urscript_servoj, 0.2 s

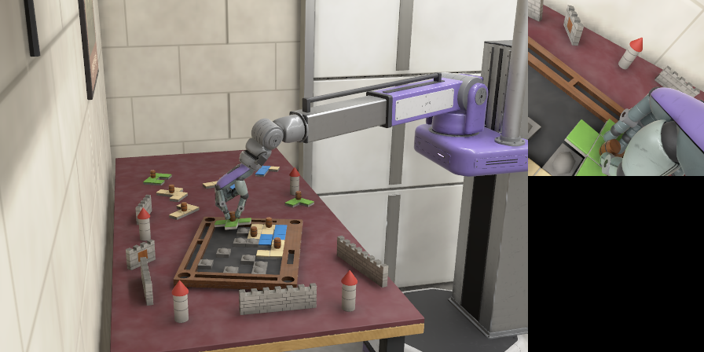R joints -21 88 273 -15 -58 43, 853 293 55, -5 15 -99, 97 -24 -9, 8, tips 15 36 122, 23 61 122, 5 57 122, -8 28 65, -16 31 57. Torso joints 608. Base. Camera 1128 1816 672, -22 -92 -32, -97 23 -1
servoj([-0.3715, 1.5371, 0.273, -0.2563, -1.0197, 0.7424])
rq_move(232)
set_thumb([0.015, 0.036, 0.122])
set_index([0.023, 0.061, 0.122])
set_middle([0.005, 0.057, 0.122])
set_ring([-0.008, 0.028, 0.065])
set_little([-0.016, 0.031, 0.057])
set_torso([0.608])
set_base([0.000, 0.000, 0.0000])

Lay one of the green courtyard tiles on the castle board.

servoj([-0.3729, 1.5359, 0.274, -0.2738, -1.0170, 0.7456])
rq_move(255)
set_thumb([0.016, 0.054, 0.114])
set_index([0.022, 0.051, 0.120])
set_middle([0.005, 0.047, 0.118])
set_ring([-0.008, 0.028, 0.063])
set_little([-0.016, 0.030, 0.058])
